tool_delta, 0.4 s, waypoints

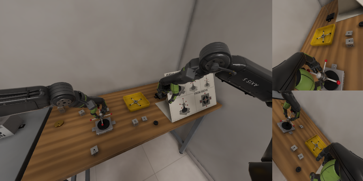R 133 264 330, 0 100 0, -68 0 74, 20, tips 15 22 124, 15 72 126, 6 43 74, -10 40 66, -21 39 59. L -189 378 337, 0 100 -1, -41 -1 -91, 21, tips 14 -29 124, 24 -65 125, 6 -65 125, -10 -42 61, -21 -40 56. Base. Camera 1343, 0 56 83, 100 0 0

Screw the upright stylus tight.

R500500500500500500501t500500500i500500500m500500500r500500500l500500500 L501498500500501416501t501501501i500501500m500500500r500501504l500500504 B500500500
